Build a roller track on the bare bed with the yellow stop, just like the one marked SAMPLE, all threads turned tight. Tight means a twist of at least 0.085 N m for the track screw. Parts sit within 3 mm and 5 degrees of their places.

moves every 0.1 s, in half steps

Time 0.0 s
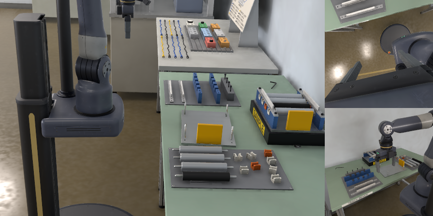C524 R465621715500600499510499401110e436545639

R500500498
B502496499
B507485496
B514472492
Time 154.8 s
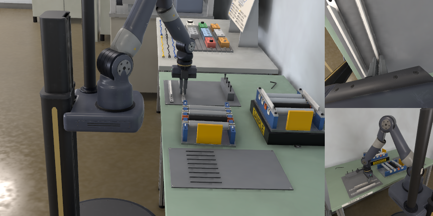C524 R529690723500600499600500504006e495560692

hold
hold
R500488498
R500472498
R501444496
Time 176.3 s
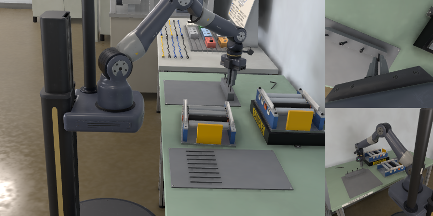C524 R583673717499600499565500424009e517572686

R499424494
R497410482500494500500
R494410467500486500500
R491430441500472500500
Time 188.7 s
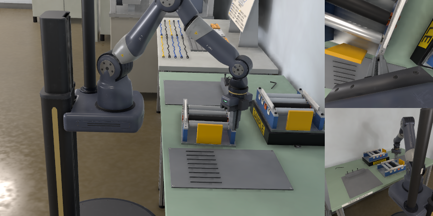C524 R570676608499600500588501548009e510565635

R498498500500616498500
R498498500500616500500
R498498500500616500500
R498498500500616500500
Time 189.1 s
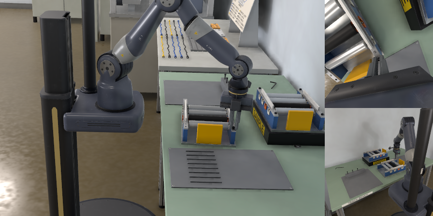C524 R570676608499600500594501465009e510565635

R498498500500618500500
R498498500500616500500
R498498500500618500500
R498498500500618500500
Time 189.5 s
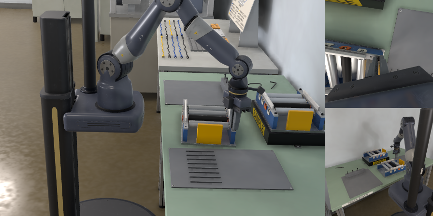C524 R570676608499600500533500405009e510565635

R498498500500618500500
R498498500500618500500
R498498500500616500500
R498498500500618500500
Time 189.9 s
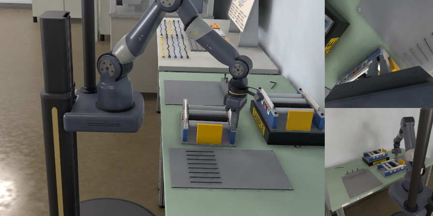C524 R570676608499600500448499414009e510565635

R498498500500618500500
R498500500500616500500
R498500500500618500500
R498500502500618500500
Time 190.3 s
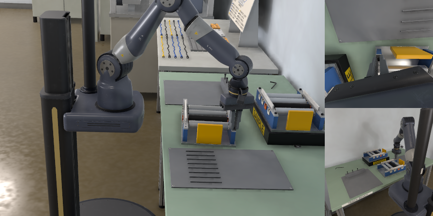C524 R570676608499600500401499485009e511565634

R498500502500618500500
R498500502500616500500
R498500502500616500500
R498500502500618500500
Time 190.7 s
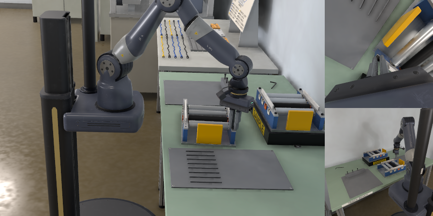C524 R570676608499600500425499567009e511565634

R498500502500616500500
R498500500500614500500
R498500500500600500500
R500500500500574500510
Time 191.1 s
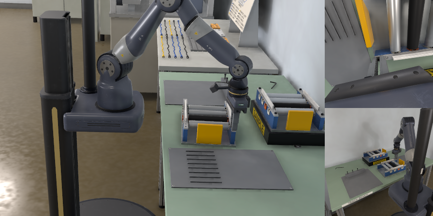C524 R570676608499600500498500600009e510565634

R500500500500514500507
R500498500500454500500
R498498500500412500500
R498498500500392498500
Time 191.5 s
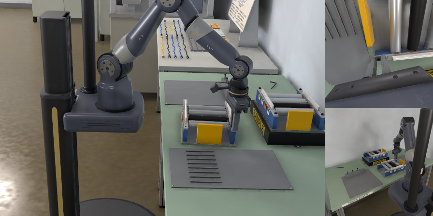C524 R570676608498600500476499597016e511565634

R498498500500384498500
R498498500500384500500
R498498500500384500500
R500500500500384500500
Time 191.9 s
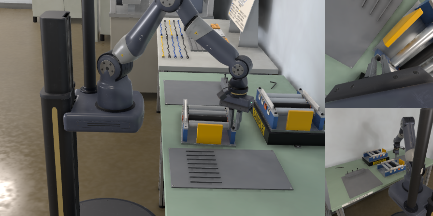C524 R570676608499600500411499545016e510565635

R498500500500382500500
R498498500500382500500
R498498500500382500500
R500498500500382500500
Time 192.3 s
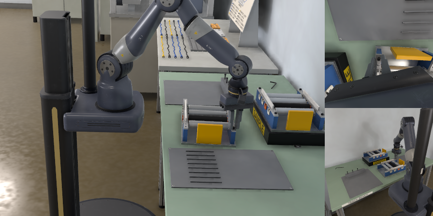C524 R570676608499600500409499459016e510565635

R500500500500384500500
R498500500500384500500
R498498500500382500500
R498498500500382500500
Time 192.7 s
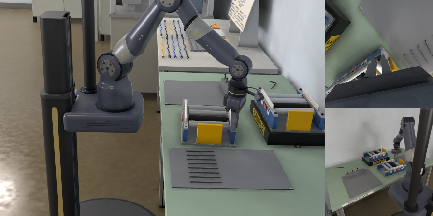C524 R570676608499600500473500404016e510565635

R498498500500384500500
R498500500500384500500
R498500500500382500500
R500498498500382500500
